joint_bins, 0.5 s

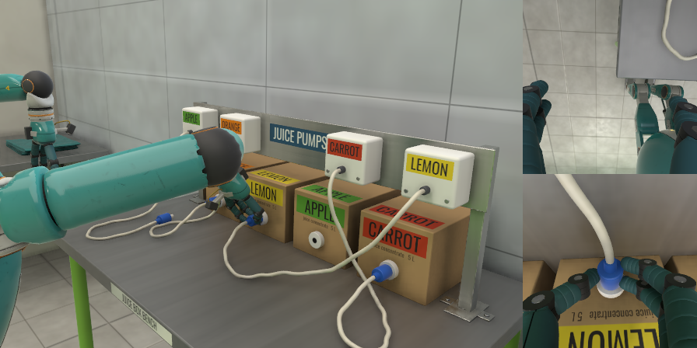R joints 123 56 -91 93 72 -65 -20, 670 -112 57, 54 2 -84, -3 100 0, 20, tips 0 -18 144, 12 20 147, -12 17 146. L joints 102 111 -48 136 -59 96 -34, 321 309 140, 0 1 -100, 0 -100 -1, 126, tips 0 75 145, 12 -74 147, -12 -74 147. Torso joints 380. Base. Camera -28 -938 469, 64 72 -27, 75 -66 1

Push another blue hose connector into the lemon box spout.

147 141 127 157 137 114 143 84 128 110 131 128 145 130 128 145 131 130 128 129 127 129 130 128 255 128 128 128 128 128 128 128 128 128 126 128 128 128
